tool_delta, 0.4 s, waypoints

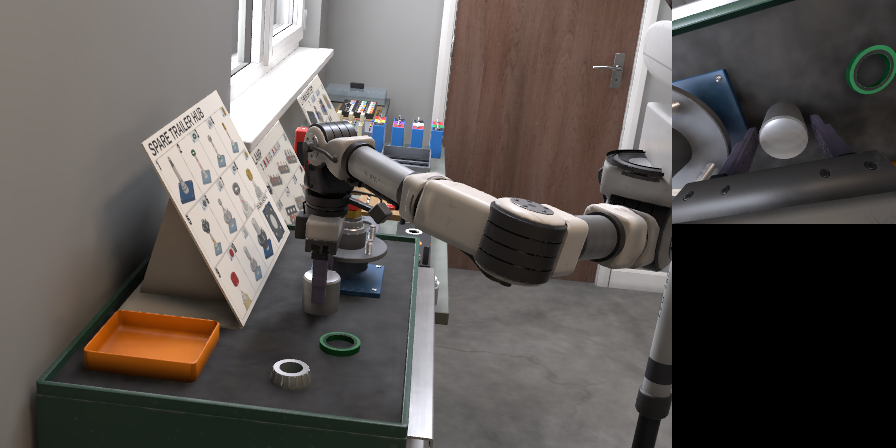R 14 529 1240, 0 100 0, -11 0 -99, 72. Base. Camera 567, 2 33 95, 100 -7 0

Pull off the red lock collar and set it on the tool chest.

R503486421500501500470 B500500500
